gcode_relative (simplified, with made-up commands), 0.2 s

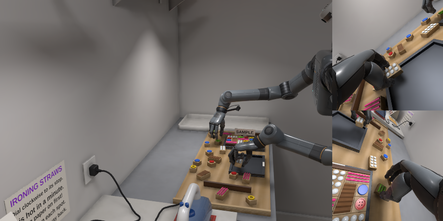R 598 -257 71, 0 0 -100, 39 92 0, 43, tips 17 17 124, 26 76 125, 6 76 125, -13 41 67. L 440 69 60, 23 -1 -97, -97 -2 -23, 27, tips 17 -25 123, 25 -68 125, 6 -68 124, -13 -42 56. Base. Camera 280 1515 709, 33 -91 -26, -94 -33 -3

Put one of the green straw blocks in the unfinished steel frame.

T1 G91 G1 X0.4 Y-1.3 Z-20.2 A0.0 B0.0 C0.0 S42.4
T2 G91 G1 X0.3 Y2.1 Z-13.8 A0.0 B0.0 C0.0 S12.3
